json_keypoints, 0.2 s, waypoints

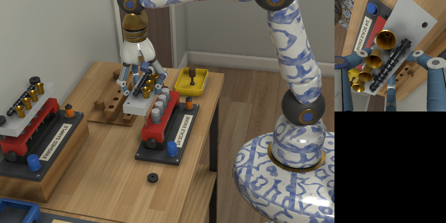R 482 75 179, 1 0 -100, 100 0 1, 63, tips 0 -46 147, 30 21 146, -29 20 146. Base. Camera 105 1057 872, 24 -77 -60, -96 -26 -5
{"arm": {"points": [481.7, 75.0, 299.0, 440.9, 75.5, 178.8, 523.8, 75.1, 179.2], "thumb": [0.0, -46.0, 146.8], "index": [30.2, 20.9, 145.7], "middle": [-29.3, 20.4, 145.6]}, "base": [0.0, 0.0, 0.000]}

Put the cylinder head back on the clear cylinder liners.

{"arm": {"points": [463.1, 45.4, 297.2, 428.9, 45.3, 177.2, 497.2, 45.0, 177.1], "thumb": [0.0, -30.0, 144.3], "index": [23.2, 9.8, 142.7], "middle": [-24.2, 9.6, 142.6]}}
